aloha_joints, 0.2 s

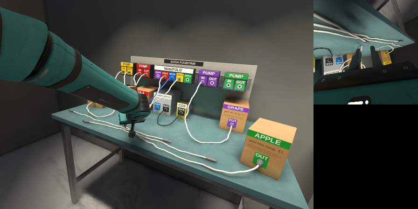R joints 9 -8 127 60 39 -89, 651 35 859, 60 47 -65, -62 78 -1, 26. Base. Camera 8 -289 1198, 91 27 -31, 30 -95 6
[0.149, -0.142, 2.224, 1.052, 0.686, -1.547, 0.24, 0.000, 0.000, 0.000]

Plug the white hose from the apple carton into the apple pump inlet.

[0.083, -0.023, 2.131, 1.111, 0.797, -1.695, 0.24, 0.000, 0.000, 0.000]
